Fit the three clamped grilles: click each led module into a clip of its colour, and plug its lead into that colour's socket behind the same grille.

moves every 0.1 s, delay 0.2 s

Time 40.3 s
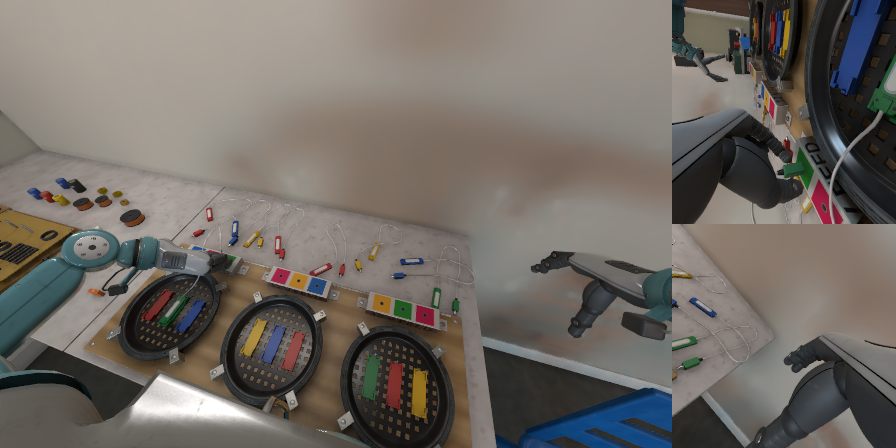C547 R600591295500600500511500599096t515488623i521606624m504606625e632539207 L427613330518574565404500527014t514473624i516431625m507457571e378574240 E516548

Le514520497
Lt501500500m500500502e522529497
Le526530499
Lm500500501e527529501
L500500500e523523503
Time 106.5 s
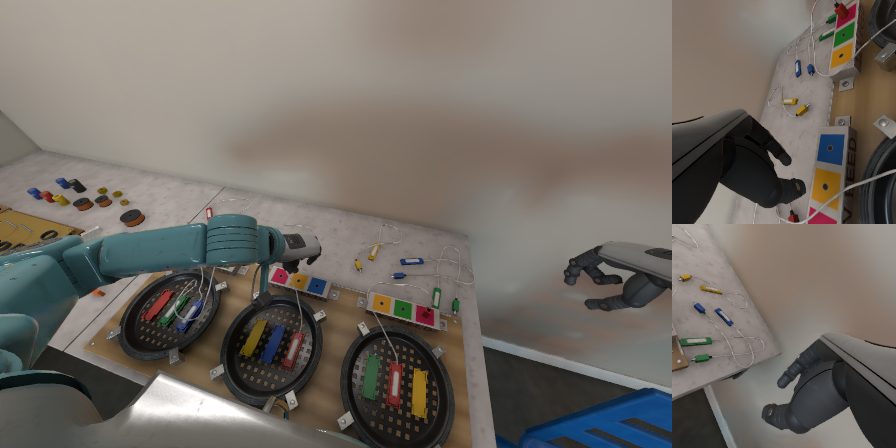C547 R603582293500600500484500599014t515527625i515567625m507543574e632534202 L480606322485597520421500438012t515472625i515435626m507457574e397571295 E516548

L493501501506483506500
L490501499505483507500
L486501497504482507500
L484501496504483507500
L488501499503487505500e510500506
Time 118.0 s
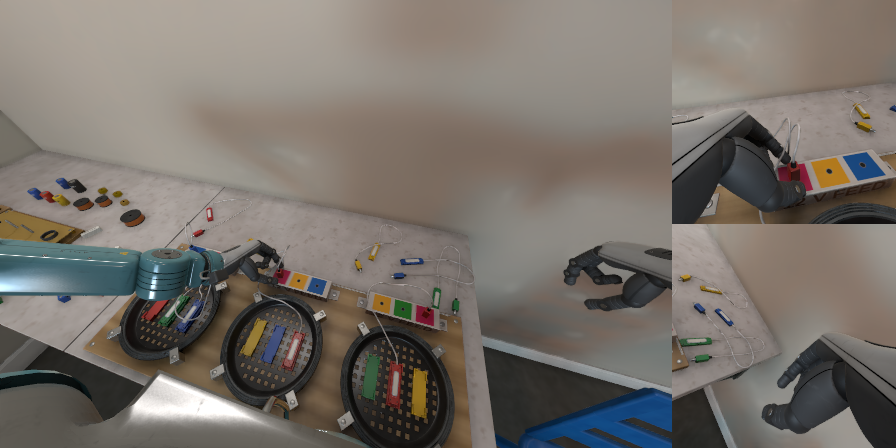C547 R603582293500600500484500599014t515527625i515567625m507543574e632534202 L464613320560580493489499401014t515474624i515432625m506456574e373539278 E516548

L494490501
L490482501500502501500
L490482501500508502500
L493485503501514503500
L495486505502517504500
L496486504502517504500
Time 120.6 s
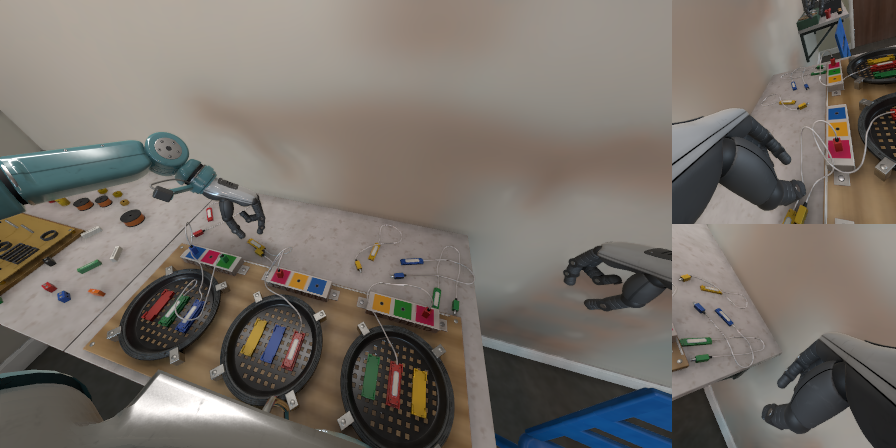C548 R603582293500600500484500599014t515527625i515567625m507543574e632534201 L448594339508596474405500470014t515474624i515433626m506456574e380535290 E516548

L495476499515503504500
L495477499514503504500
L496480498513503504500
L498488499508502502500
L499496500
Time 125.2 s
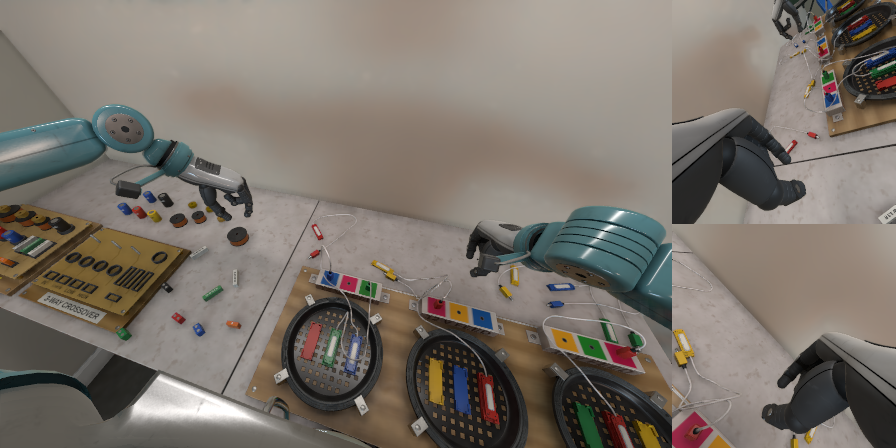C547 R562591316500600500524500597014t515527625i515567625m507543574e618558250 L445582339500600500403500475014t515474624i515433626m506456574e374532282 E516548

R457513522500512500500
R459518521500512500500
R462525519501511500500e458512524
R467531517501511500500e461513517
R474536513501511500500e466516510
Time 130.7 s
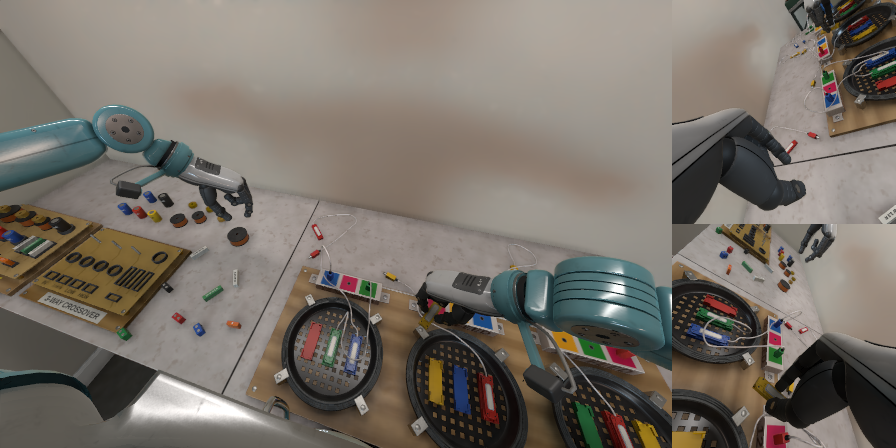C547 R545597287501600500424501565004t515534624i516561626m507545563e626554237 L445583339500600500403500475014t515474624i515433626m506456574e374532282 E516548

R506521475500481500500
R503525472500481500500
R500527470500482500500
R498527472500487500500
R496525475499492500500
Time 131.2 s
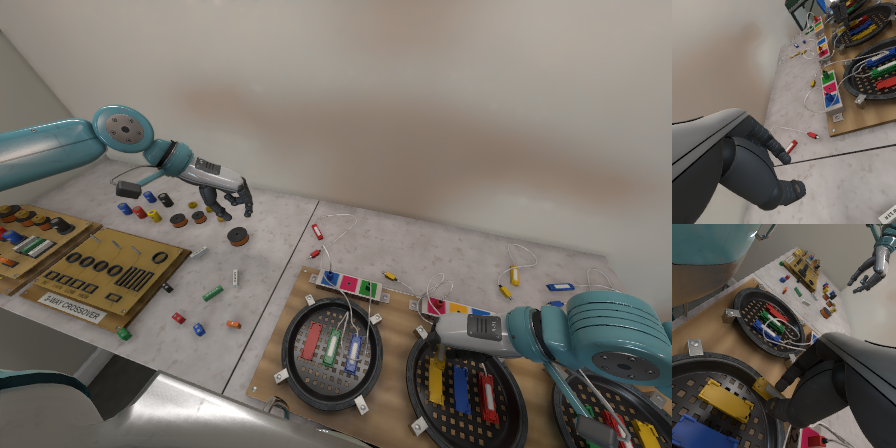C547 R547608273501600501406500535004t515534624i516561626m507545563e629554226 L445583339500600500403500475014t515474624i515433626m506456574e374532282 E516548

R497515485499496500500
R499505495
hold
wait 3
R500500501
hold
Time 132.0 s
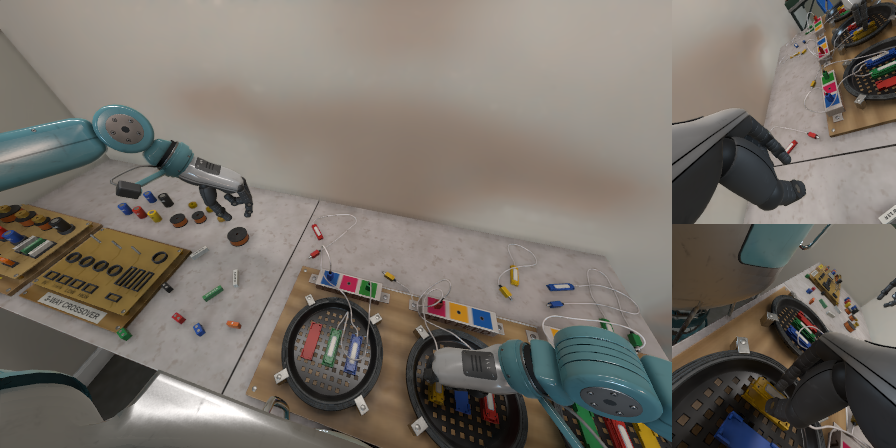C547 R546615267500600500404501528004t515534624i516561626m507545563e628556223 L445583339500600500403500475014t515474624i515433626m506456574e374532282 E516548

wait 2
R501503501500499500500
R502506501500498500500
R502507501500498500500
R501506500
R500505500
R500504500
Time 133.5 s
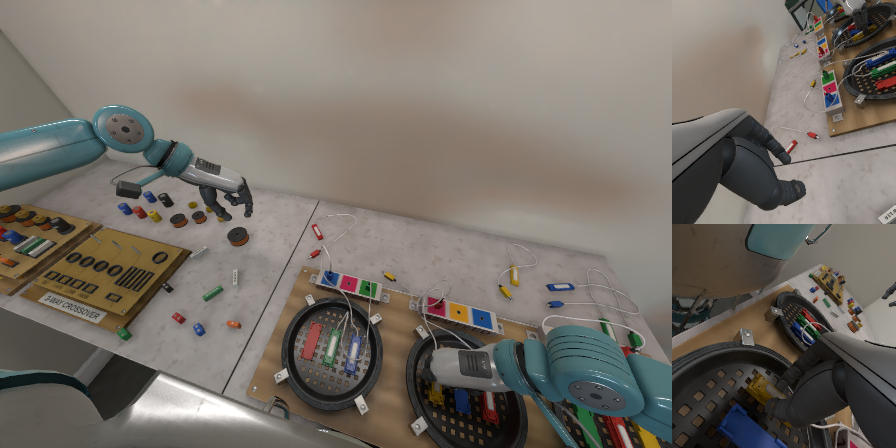C547 R547619267500600500403500526003t515534624i516560625m507545563e628557223 L445583339500600500403500475014t515474624i515433626m506456574e374532282 E516548

R501512499t504534484
R501514499
R501514499
hold
R502514499
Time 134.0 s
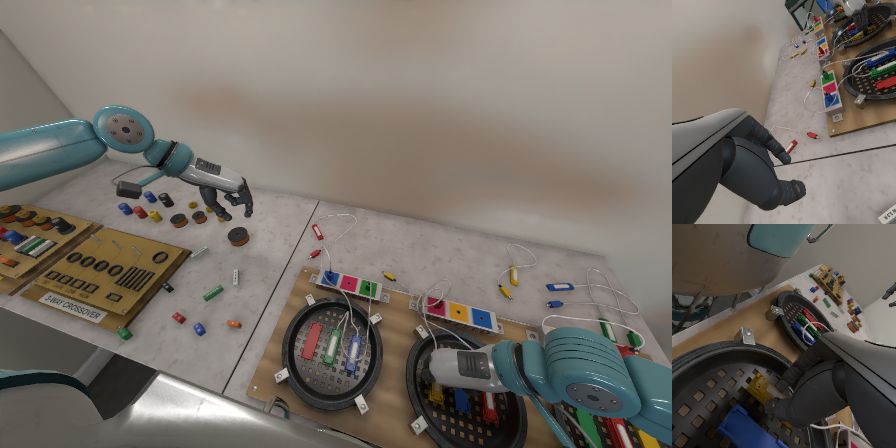C547 R547620267500600501403500526003t516533624i516558625m506544563e628558223 L445583339500600500403500475014t515474624i515433626m506456574e374532282 E516548

hold
R502513499t503527489i505476489
R502507499t501510497i502491497
R502501499t500499500i500501500
R501500500t500498500i500501500
R501500500t500498500i500501500
Rt500497500
R500500500t500494500i500504500m500500502
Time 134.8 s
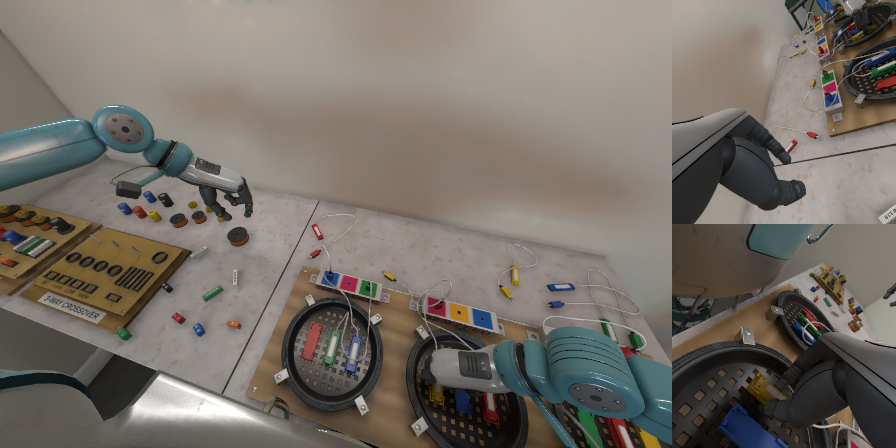C547 R547619267501600500403501526007t516531624i516562625m506544563e628557223 L445582339500600500403500475014t515474624i515433626m506456574e374532282 E516548

Rt500495500i500506500m500499505
Rt500497500i499506500m500499504
Ri499502500m500499507
Rm500500505
Rt500501500i500499500m500500505
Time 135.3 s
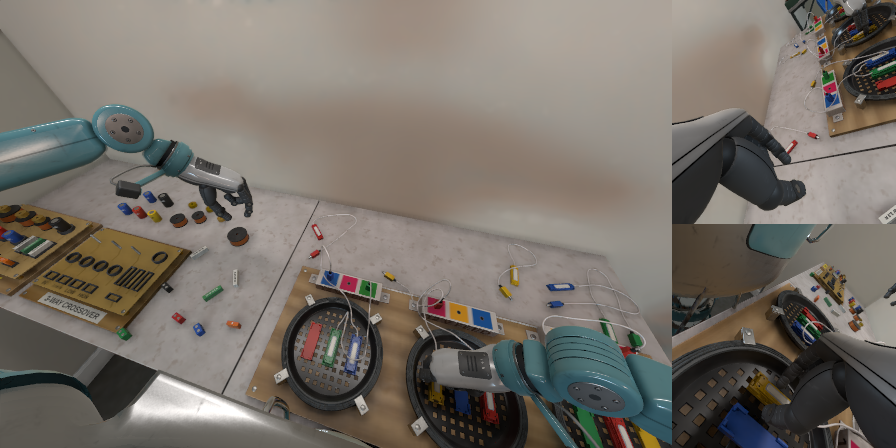C547 R547619267501600500403501526014t515526624i515568625m506543567e628557223 L445582339500600500403500475014t515474624i515433626m506456574e374532282 E516548

R500500499
Rm500500502
hold
hold
R499490504501498500500t500502500i500498500e502494505
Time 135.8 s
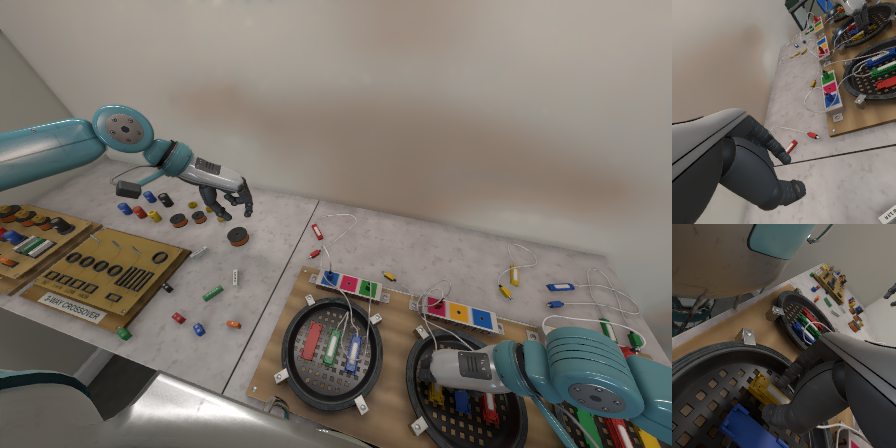C547 R547619267501600500403501526013t515527624i515567625m506543573e628557223 L445582339500600500403500475014t515474624i515433626m506456574e374532282 E516548

R499479508503495500500t500510498i501491498m500501499
R499473513506490499500t500503500i500498500m500501501
R499472516509487499500t500510497i501491497m500500499
R497473516510485500500t499496501i499503501m500500501
R496476514510484500500m500500501
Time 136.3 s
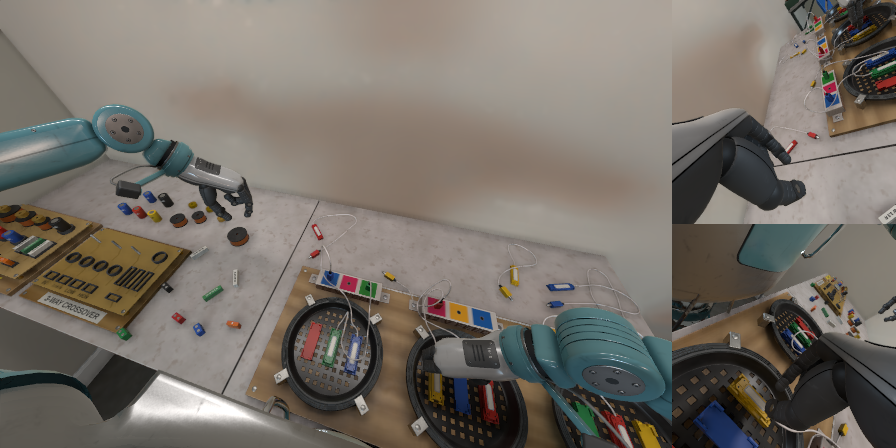C547 R547608272501600509401500513005t515533623i516562624m506544573e629553227 L445582339500600500403500475014t515474624i515433626m506456574e374532282 E516548

R495479517510484500500t500493502
R495483521510485501500
R495488525510485501500
R496493528510485502500
R496496530510484502500
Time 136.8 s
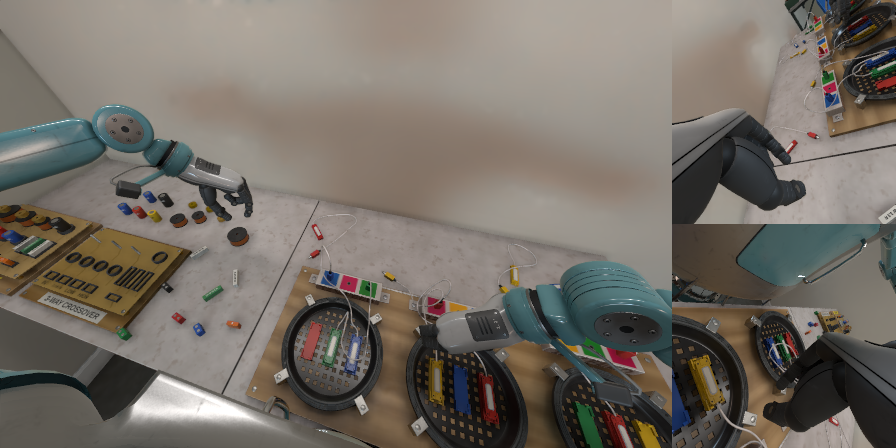C547 R543597285494596529402500480011t515528625i515565625m506544574e627551236 L445582339500600500403500475014t515474624i515433626m506456574e374532282 E516548

R496499530510484503500
R496501530509485504500
R496502530509485504500
R496504530510484504500e489506518
R496507530510484505500
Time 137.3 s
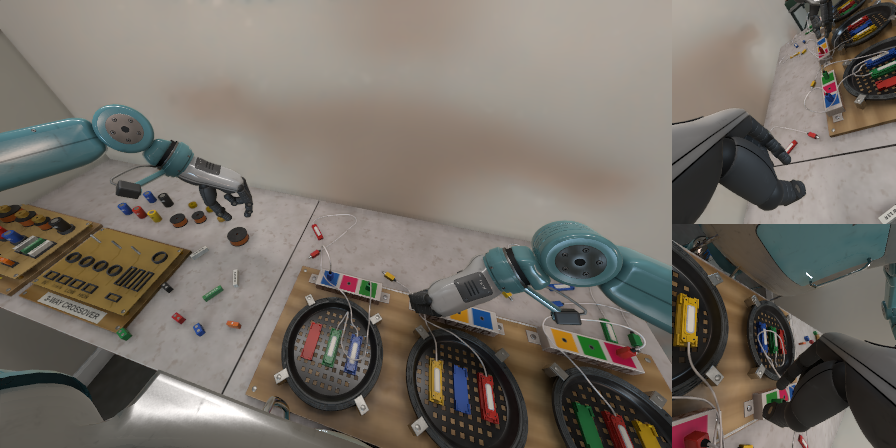C547 R541597302477589541412499453011t515528625i515565625m506544574e622555246 L445582339500600500403500475014t515474624i515433626m506456574e374532282 E516548

R497512528509485505500
R497516526508485506500
R498520524508485507500
R499525522508484507500
R500528518508484507500
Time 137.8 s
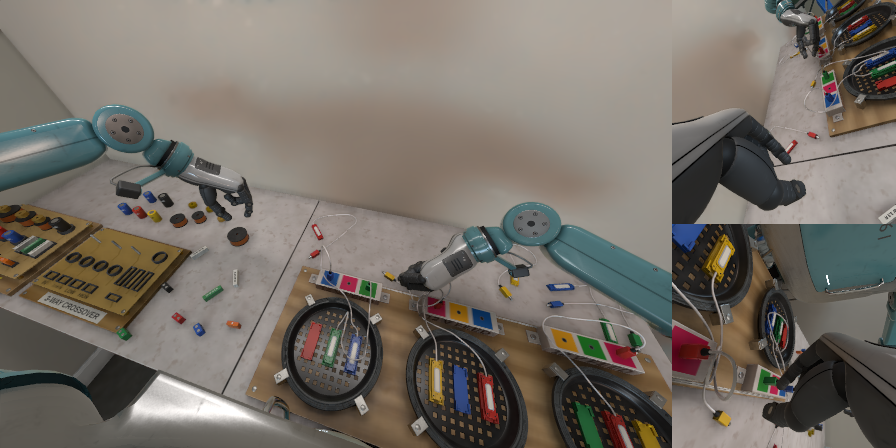C547 R538605316455578544429499429011t515528625i515565625m506544574e613562254 L445582339500600500403500475014t515474624i515433626m506456574e374532282 E516548

R500529515507485507500
R500528512505489505500
R499524509504492503500
R499515505502496502500
R500505502
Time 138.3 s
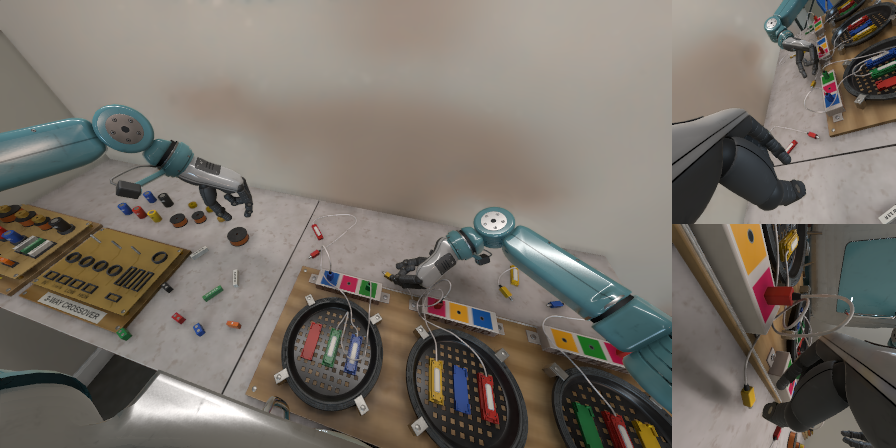C547 R537618322439569539446500416011t515528625i515565625m506544574e602570261 L445582339500600500403500475014t515474624i515433626m506456574e374532282 E516548

hold
hold
hold
R499506501500506500500
R498512501500510500500e506504491
R499514500500507500500
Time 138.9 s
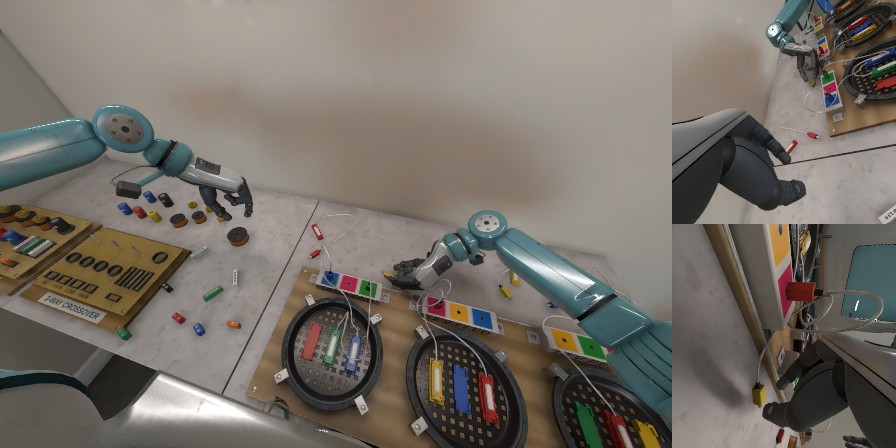C547 R537620323439568541444500417011t515528625i515565625m506544574e601572261 L445582339500600500403500475014t515474624i515433626m506456574e374532282 E516548

R500512500501503499500
R500508501
R500503500500500500500t500505500i500497500
R500501500t500507500i500495500
hold
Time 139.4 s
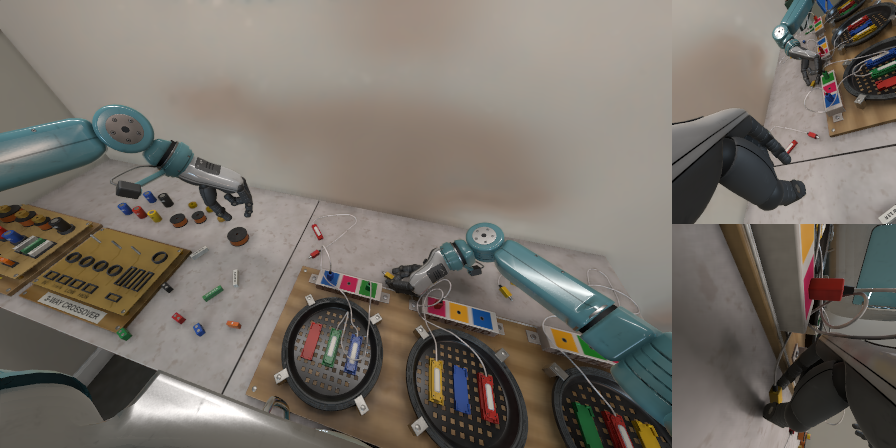C547 R537625324443568545439501421011t515528625i515565625m506544574e602573259 L445582339500600500403500475014t515474624i515433626m506456574e374532282 E516548

Rt501506500i501494500
Rt501506500i501493500
Rt500506500i501493500
Rt501503498i501495498
Rt501508497i502490496m500500498
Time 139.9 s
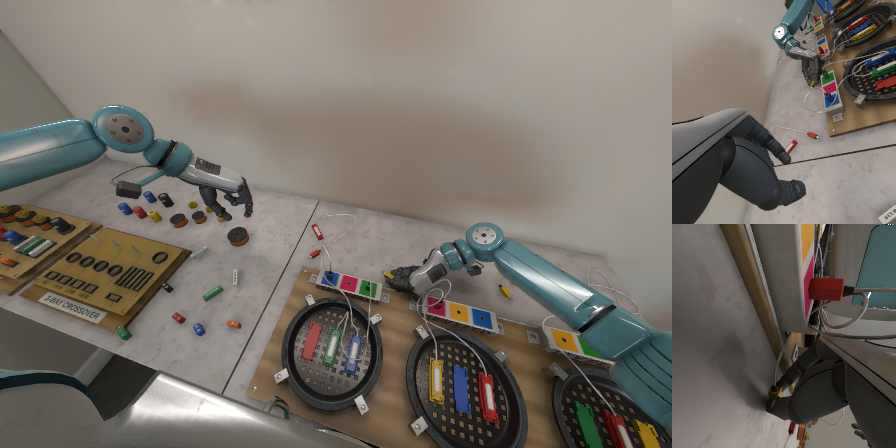C547 R537624323442568545439500421001t515536625i515561627m506544574e602573259 L445582339500600500403500475014t515474624i515433626m506456574e374532282 E516548

Rt502513495i503485494m500500497
Rt501514495
Rm500500497
R501500500i502485495m500500497
R503492498499502498500m500500497
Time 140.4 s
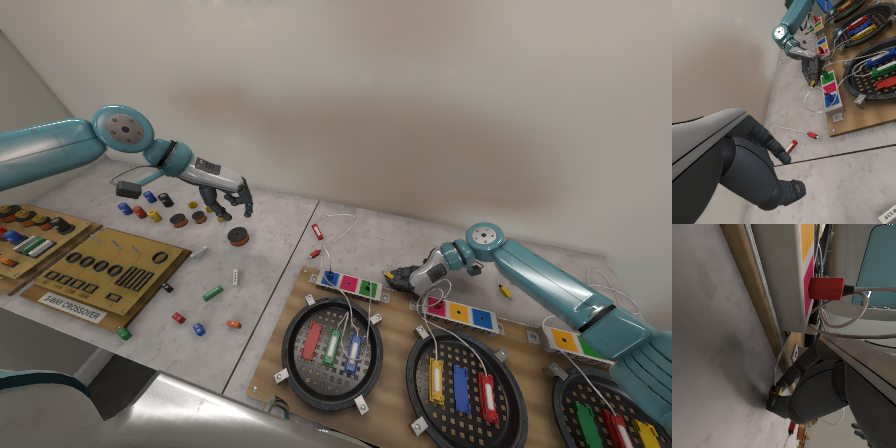C547 R537624323442568545439500421000t515537624i516560626m506544572e601573259 L445582339500600500403500475014t515474624i515433626m506456574e374532282 E516548

R504483497497505496500m500500497
R504480497495510494500t501510497i502489497m500500497
R503481498493513493500t501506498i501493498m500500497
R502483498491514492500m500500497
R502484498490515492500
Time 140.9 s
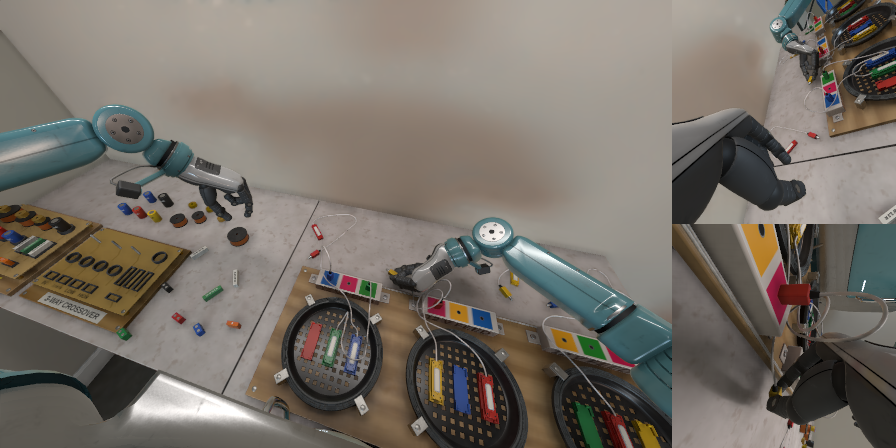C547 R539618322452574547430501428000t515537624i516559626m506544567e607569257 L445582339500600500403500475014t515474624i515433626m506456574e374532282 E516548

R503484498490515493500
R504484498490515494500e508482503
R504484498489515494500
R505486498489515494500t501508498
R505486497488514495500
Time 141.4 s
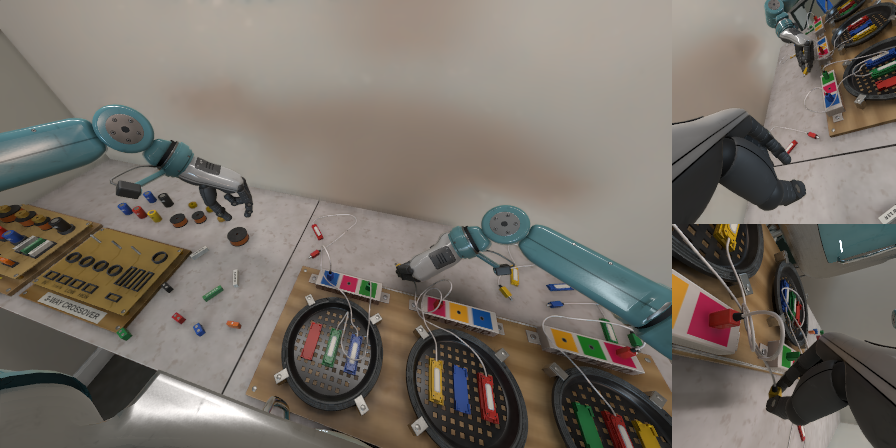C547 R541610321476587542413500450001t515536624i516559626m507544565e612560258 L445582339500600500403500475014t515474624i515433626m506456574e374532282 E516548

R506486498488515496500
R507487498488515496500
R509489497488515497500
R510490496488515498500
R511491497488515498500
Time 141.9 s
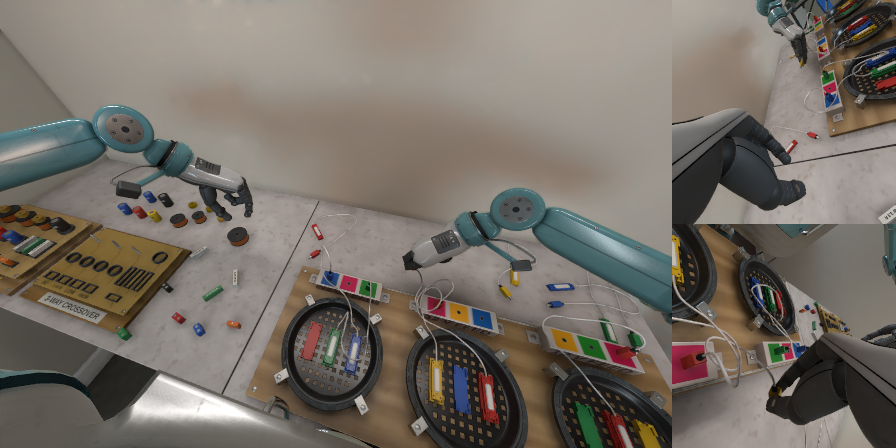C547 R545603319494596526403500476000t515536625i516559626m507544565e613553259 L445582339500600500403500475014t515474624i515433626m506456574e374532282 E516548

R512492496488514499500
R512494496487515499500
R513496496487515500500
R514497496488515501500
R515498496488515502500e507494493
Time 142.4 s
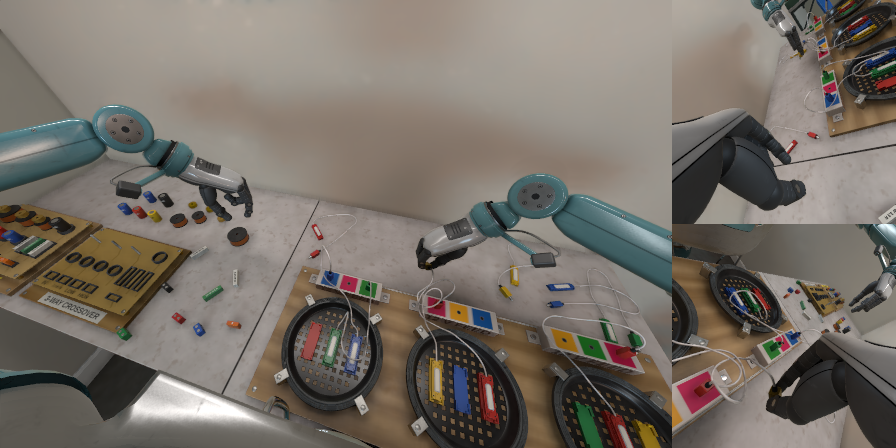C547 R553599316500600501400500507000t515536625i516559626m507544565e616550258 L445582339500600500403500475014t515474624i515433626m506456574e374532282 E516548

R515500495488514502500
R515501495488514503500
R515502495488515504500
R516502495489515504500
R516503495489515504500
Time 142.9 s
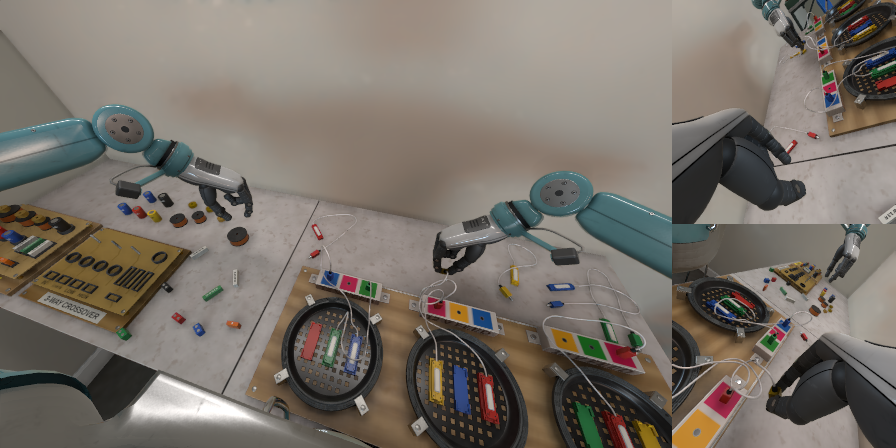C547 R560598312492598480406500534000t515536625i516559626m507544565e619549254 L445582339500600500403500475014t515474624i515433626m506456574e374532282 E516548

R515504494489515505500
R515506494489515506500
R514508495490515507500
R512511496490514508500
R509513495491514508500
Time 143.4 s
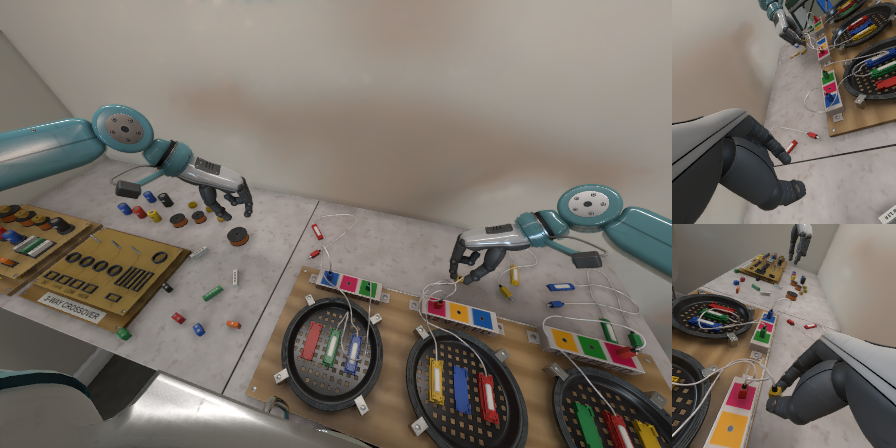C547 R567600309477591466418500557000t515536625i516559626m507544565e623551247 L445582339500600500403500475014t515474624i515433626m506456574e374532282 E516548

R505513492491515508500
R502511488492515508500
R501508486493514509500
R498506483494511507500e508499478
R496504481496507505500
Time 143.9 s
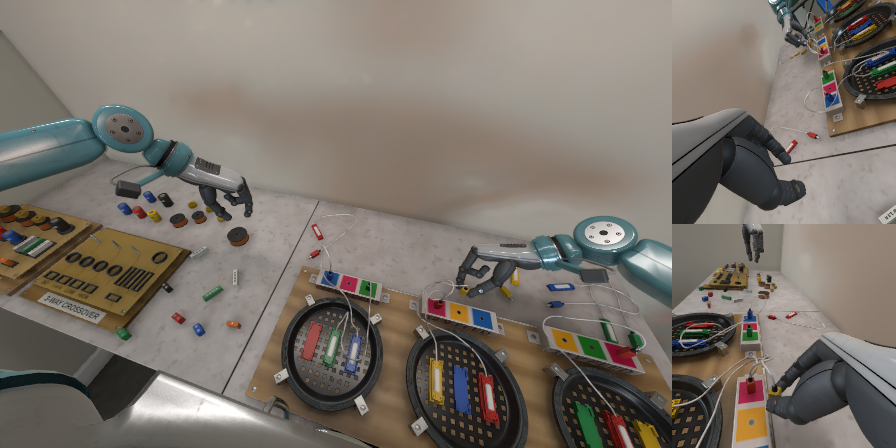C547 R570606305453579461436500577000t515536625i516559626m507544565e625555237 L445582339500600500403500475014t515474624i515433626m506456574e374532282 E516548

R497502488
R499501496500501501500
R500500500
hold
Rt502508498
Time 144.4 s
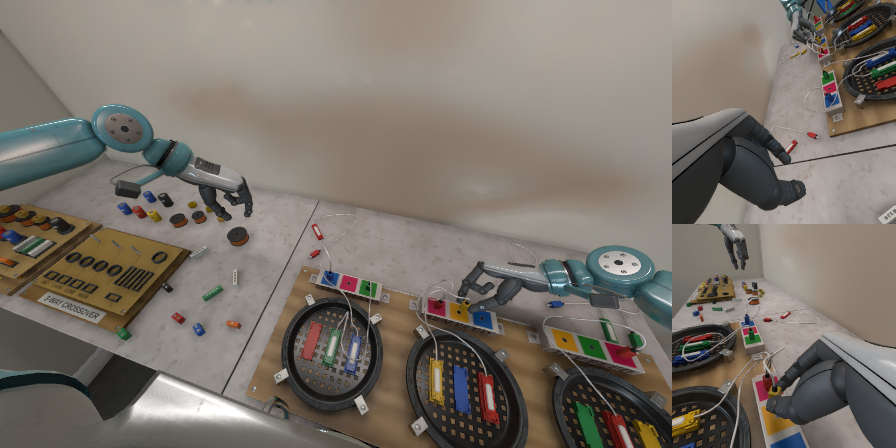C547 R568607299445574462444500583000t515536625i516559626m507544565e627554232 L445582339500600500403500475014t515474624i515433626m506456574e374532282 E516548

R501503500504500501500i501492497
R503506499507500501500m500501499
R502506499
R501505500
R500506500
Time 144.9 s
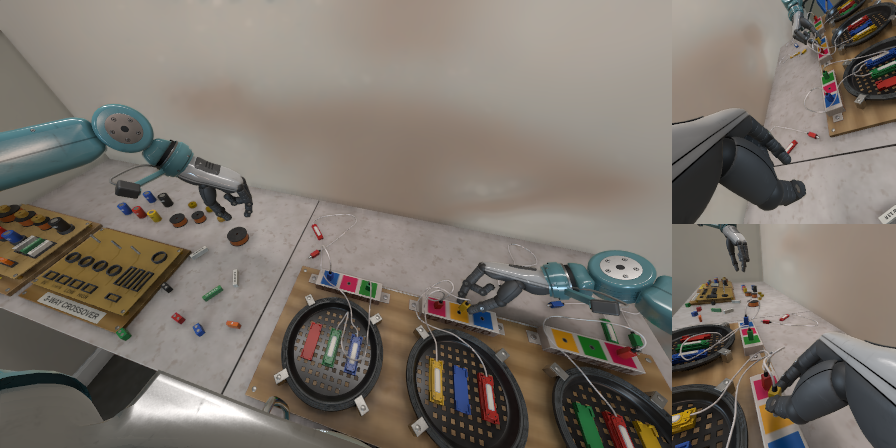C547 R569609299444576467444494582001t516536625i516559625m507545564e627555230 L445582339500600500403500475014t515474624i515433626m506456574e374532282 E516548

R500506500
R500506500
R500507500
Rt499510497i501492498m500500499
Rt499512496i502490497
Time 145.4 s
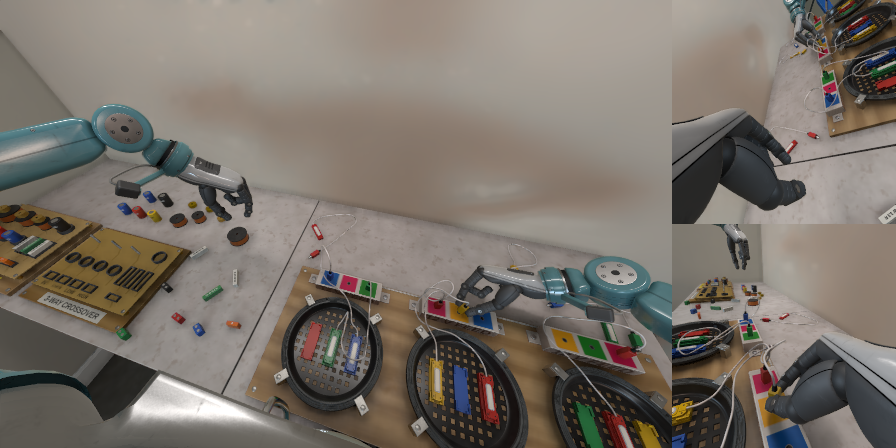C547 R569612299444576467444494582001t517536625i516559625m507545564e627556230 L445582339500600500403500475014t515474624i515433626m506456574e374532282 E516548

Rt499513495i502488496
Rt499514495i502486495
Rt499515495i503484495
R500503499501500500500t499518493i503481493
R501504498503500501500t499520492i503479492
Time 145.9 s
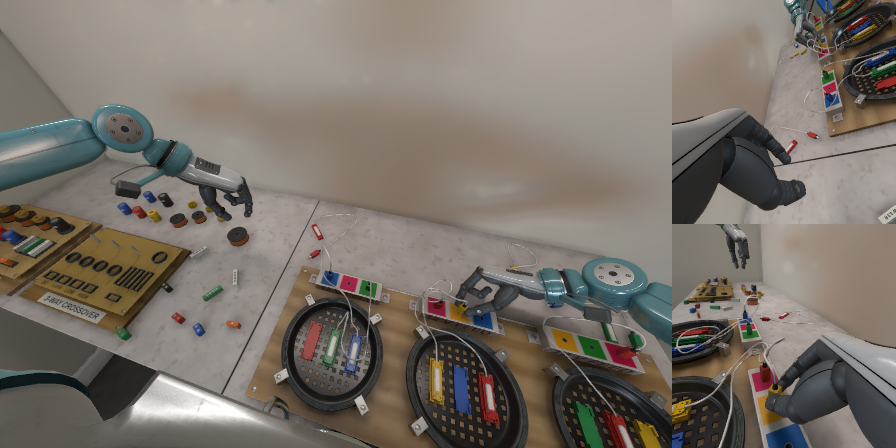C547 R569612299444576467444494582000t517537624i516559626m507545563e627556230 L445582339500600500403500475014t515474624i515433626m506456574e374532282 E516548

R501505497505500503500i503479491
R501507497505500504500
R501510497505499504500
R500512498
R500512499501500500500
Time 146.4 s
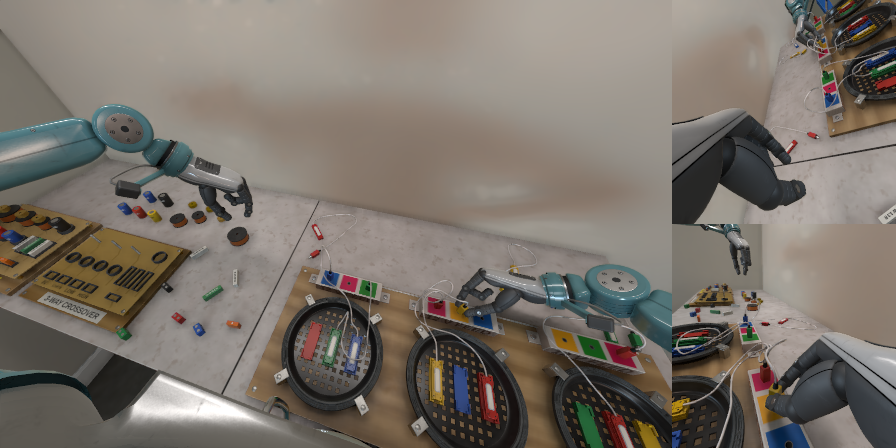C547 R570613299440575473444484581000t517538624i516559626m507545563e627559228 L445582339500600500403500475014t515474624i515433626m506456574e374532282 E516548

R500511498
R500510498t499520492
hold
hold
R499504499493500495500t499510497i502489497
R499500500488500491500t499500500i499500500
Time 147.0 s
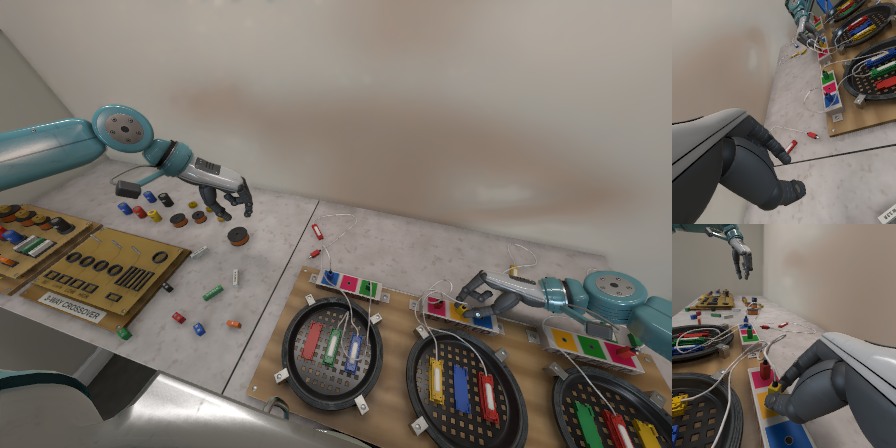C547 R570614299439575475444482581000t519538624i516559626m507545563e627559228 L445582339500600500403500475014t515474624i515433626m506456574e374532282 E516548

R499500500491500493500t500499500i499501500
R499500499496500497500t501499500i500501500
Rt501498499i500501499
Rt501497500i500502500
Rt499492500i500506499m500498503
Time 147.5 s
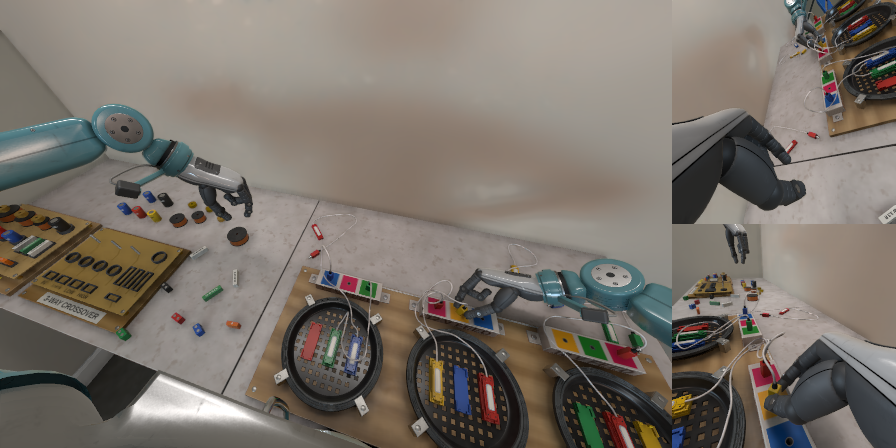C547 R569613298445576466444497583002t518536624i515562626m507545563e627557231 L445582339500600500403500475014t515474624i515433626m506456574e374532282 E516548

Rt498492500i500507499m500499503
Rt497494500i500504499m500499507
Ri500501500m500499507 E498500
Ri500499501m500500506 E481500
Rm500500504 E452500
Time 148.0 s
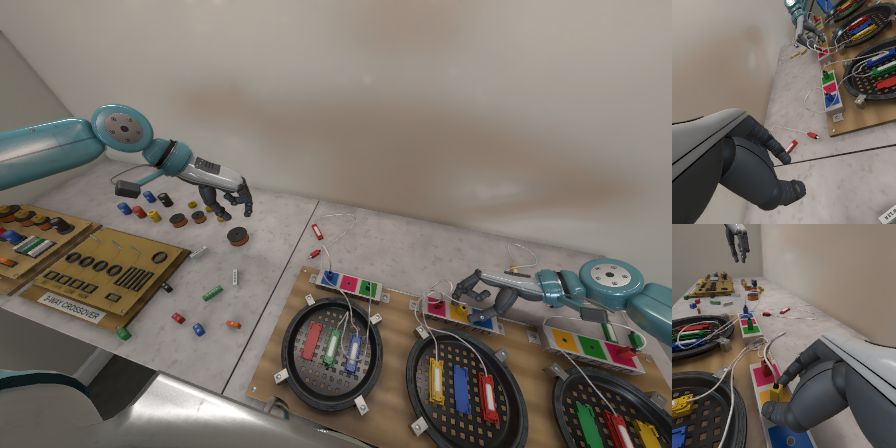C547 R569614298446576465443497582013t516528624i515568625m507543570e627557231 L444582339500600500403500475014t515474624i515433626m506456574e374532281 E516548

Rt499499500 E421500
Rm499500502 E402500
E402500
E423500
hold
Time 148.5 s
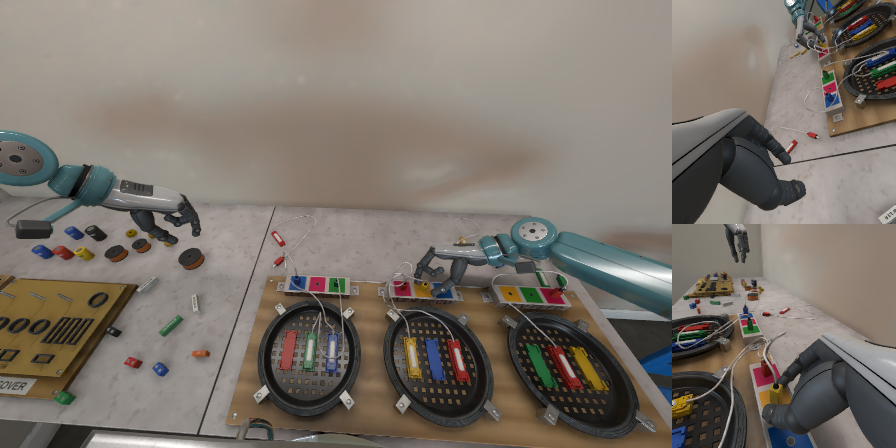C547 R543614318460576449419497559013t515527624i515568626m506543574e620557273 L412582314500600500417500444014t515474624i515433626m506456574e365532236 E496548

hold
hold
hold
hold
hold
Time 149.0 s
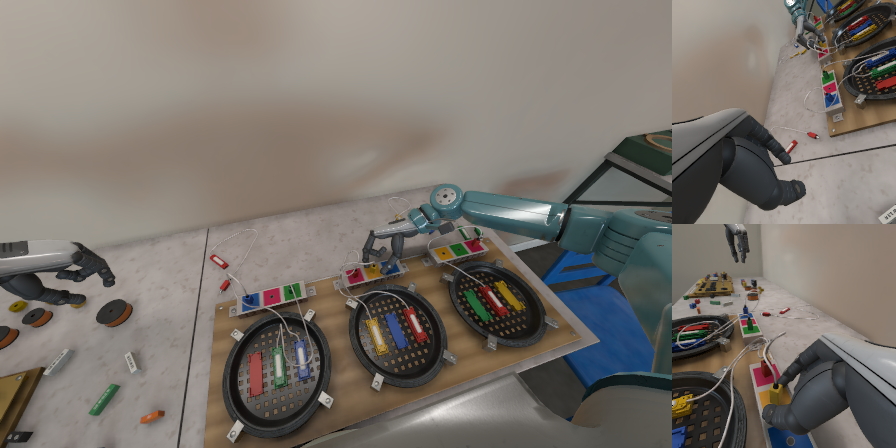C547 R524614325472576442409497540014t515527624i516568626m506543574e608557298 L396582294500600500431500428014t515474624i515433626m506456574e367532208 E484548

hold
R502491506
R505480512
R508469515503503497500e507480501
R512464517506507493500
R521470523509509493500
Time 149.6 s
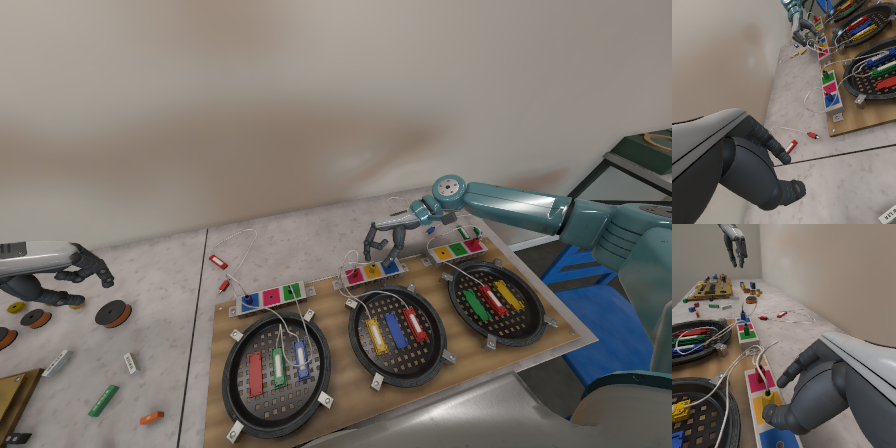C547 R526604330473579445410498543014t515527624i516568626m506543574e609552298 L396582294500600500431500428014t515474624i515433626m506456574e367532208 E484548

R529481529510509494500
R534490532509509494500
R536496534509509494500
R536499534510509493500
R536499534510508493500
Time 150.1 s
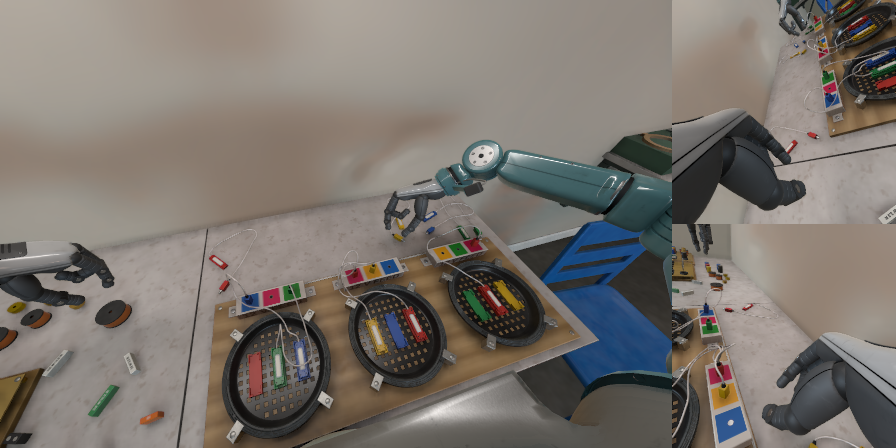C547 R541597345474589463418500557014t515527624i516568626m506543574e616544294 L396582294500600500431500428014t515474624i515433626m506456574e367532208 E484548

R535499534509508493500
R535500534509509492500e501494500
R535503534509509492500e499495502
R534507533508509492500e498497502
R531517530508509491500e496503504
